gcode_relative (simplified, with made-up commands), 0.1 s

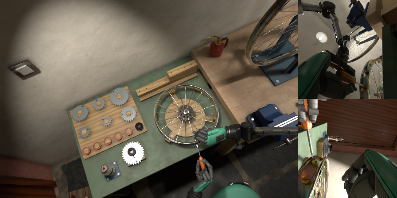R 554 -23 147, 83 36 -42, -24 92 31, 0, tips 21 44 80, 17 48 124, 6 44 75, -10 40 66, -23 39 60. L 434 22 54, 90 -38 20, 43 77 -47, 11, tips 14 -32 124, 23 -59 125, 6 -57 125, -10 -43 56, -22 -42 50. Base. Camera 387 207 1181, 39 -13 -91, -54 -83 -11

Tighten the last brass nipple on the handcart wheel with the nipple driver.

T2 G91 G1 X0.7 Y0.1 Z0.4 A-2.6 B0.6 C-0.8 S0.0
